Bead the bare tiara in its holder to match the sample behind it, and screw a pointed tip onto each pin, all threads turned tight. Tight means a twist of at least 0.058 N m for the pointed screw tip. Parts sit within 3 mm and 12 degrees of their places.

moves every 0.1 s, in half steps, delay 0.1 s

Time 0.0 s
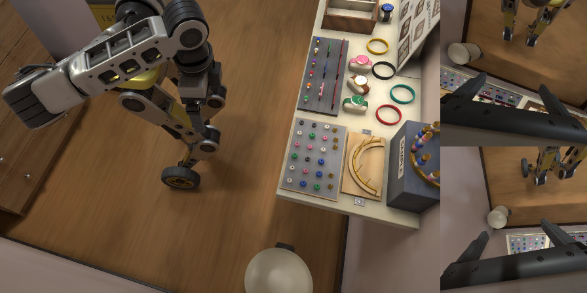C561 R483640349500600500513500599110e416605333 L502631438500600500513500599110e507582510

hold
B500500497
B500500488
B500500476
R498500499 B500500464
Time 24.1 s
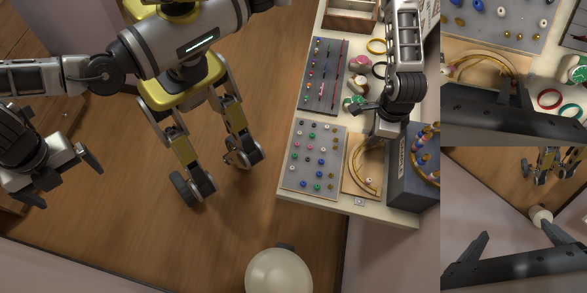C561 R419640306500600500583500556110e362605345 L590696353500600500529500596014e590619422

hold
hold
hold
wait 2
L500486500
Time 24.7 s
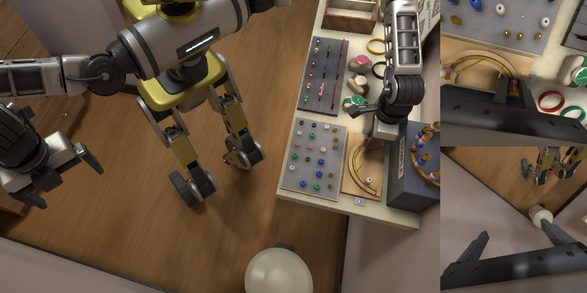C561 R419640306500600500583500556110e362605345 L590698354500600500529500596023e590620422

L497472501
L488458508e497478512
L476454516e496472520
L457466525
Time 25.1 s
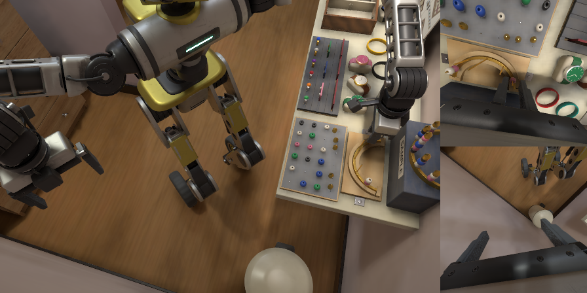C561 R419640305500600500583500556110e362605345 L588691355500600500529500596023e590618424

L438486535
L424510542
L419528544
L427538539
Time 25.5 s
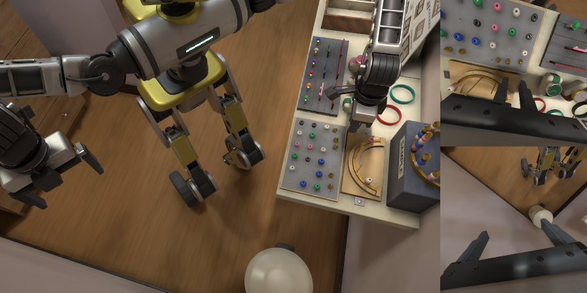C561 R419640306500600500583500556110e362605345 L575690362500600500529500596023e590615430

L443538533
L466530520e505518504
L483520510e504518502
L494510504e502510501
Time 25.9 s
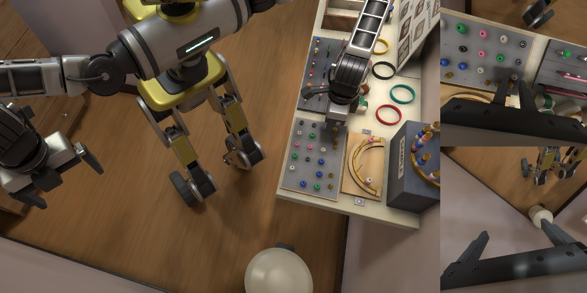C561 R419640306500600500583500556110e362605345 L564697368500600500529500596023e591618431

Le502508501
hold
hold
hold
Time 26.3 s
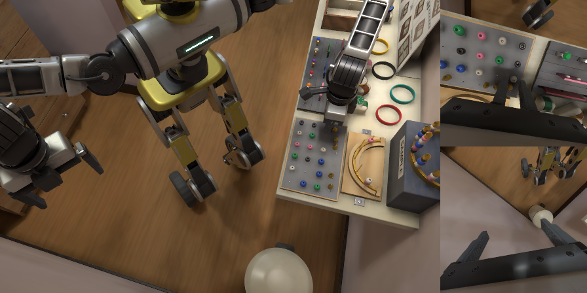C561 R419640306500600500583500556110e362605345 L564698368500600500529500596023e591620431

hold
L500510500
L500522500
L500526500
L500520500
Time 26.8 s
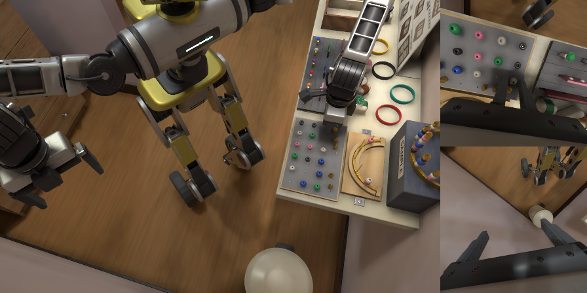C561 R419640306500600500583500556110e362605345 L564701368500600500529500596023e591621430

hold
L500504500
hold
L500500500500500500489
hold
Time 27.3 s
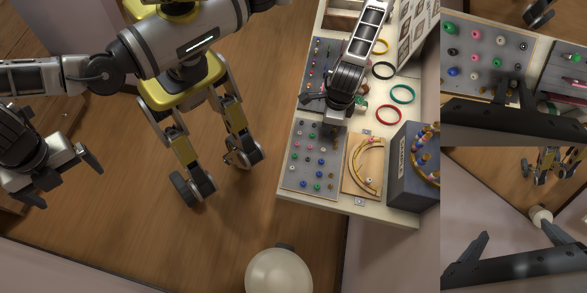C561 R419640306500600500583500556110e362605345 L564703368500600500529500596023e591622430

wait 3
L500500500500500500497
hold
hold
L501490498
L503480497
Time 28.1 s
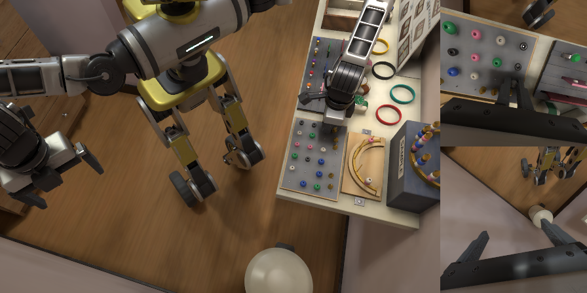C561 R419640306500600500583500556110e362605345 L564702369500600500529500596014e591622430

L517472490
L533468483
L552462469
L565460462e496482490
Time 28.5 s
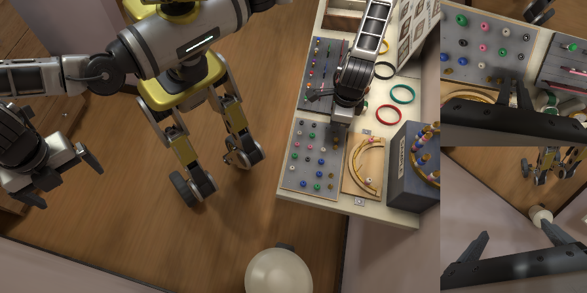C561 R419640306500600500583500556110e362605345 L569696366500600500529500596014e591620431

L573462459
L573466459
L562472465
L548480472
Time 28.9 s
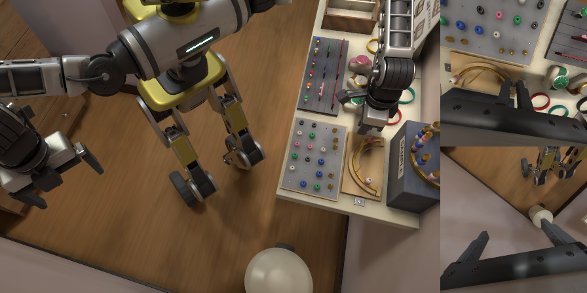C561 R419640305500600500583500556110e362605345 L585688356500600500529500596014e590618427

L531488483
L517494490
L507498494
hold
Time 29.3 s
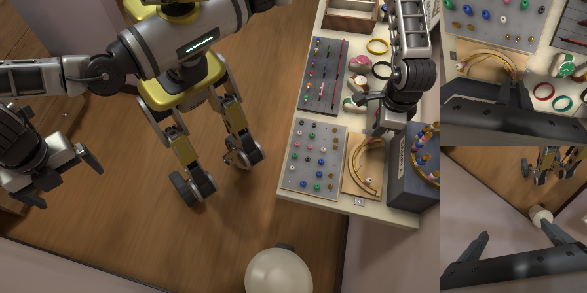C561 R419640306500600500583500556110e362605345 L590686354500600500529500596014e590617424

hold
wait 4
L502508501
L502518501
L500522500
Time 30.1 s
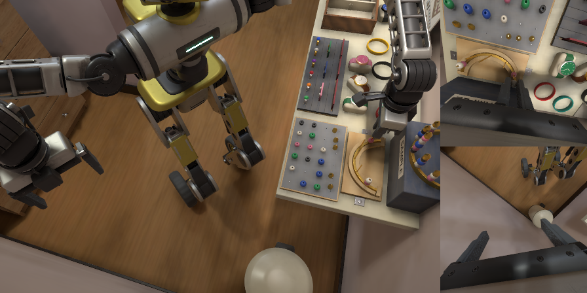C561 R419640306500600500583500556110e362605345 L590686353500600500529500596014e590618424

L500522500
L500522500
L500522500
L500520500
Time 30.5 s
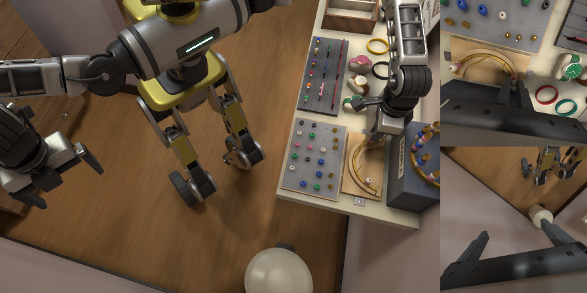C561 R419640306500600500583500556110e362605345 L590691354500600500529500596014e590620424

L500516500500500500509
L500508500
hold
hold
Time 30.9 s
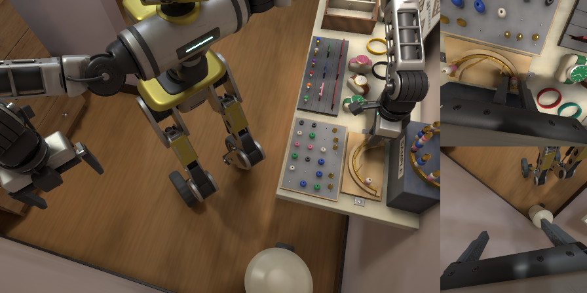C561 R419640306500600500583500556110e362605345 L590694353500600500529500596023e591621423

L500500500
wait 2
L500486500
L496470498e497480503
L484454496
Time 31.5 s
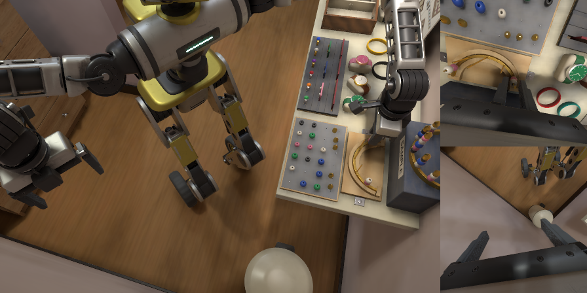C561 R419640305500600500583500556110e362605345 L590693353500600500529500596023e590621423

L469448491
L444456483
L423474477
L406496472
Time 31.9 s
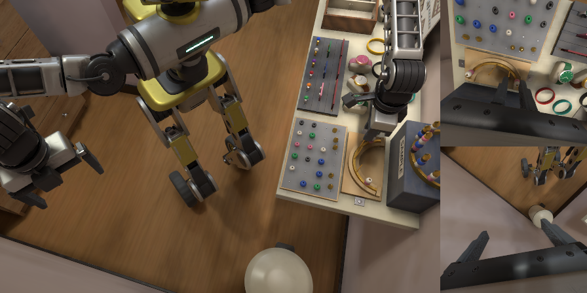C561 R419640306500600500583500556110e362605345 L581683351500600500529500596023e589615422

L398512469
L396526468e480492438
L398534469e476496432
L399540471e472502428
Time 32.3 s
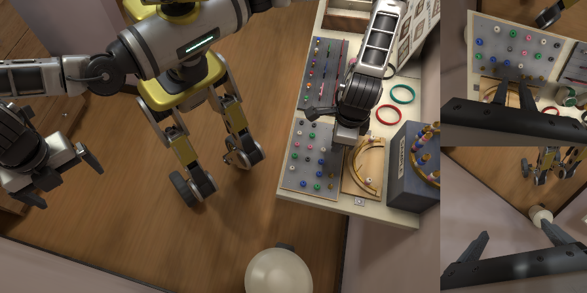C561 R419640306500600500583500556110e362605345 L560686344500600500529500596023e586613411

L404542471
L415540476
L431534478
L456524486
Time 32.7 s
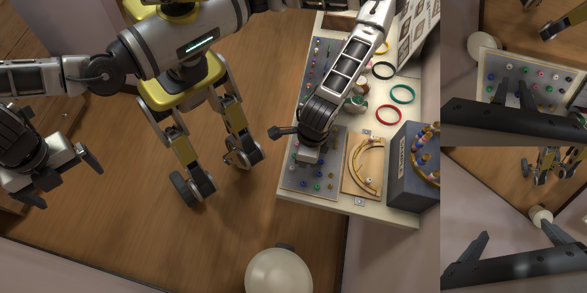C561 R419640305500600500583500556110e362605345 L540695339500600501529499596023e579615396

L475514492
L490506498
hold
hold
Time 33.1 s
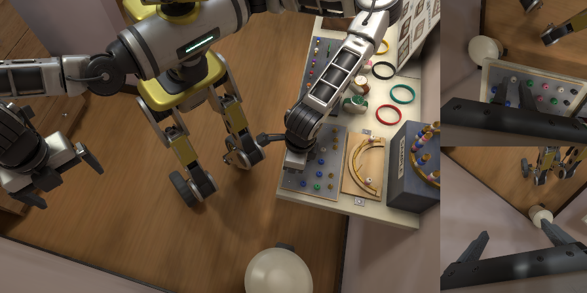C561 R419640306500600500583500556110e362605345 L535698337500600500529500596023e576617391

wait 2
L501510498
L503522499
L502524501
L499520502
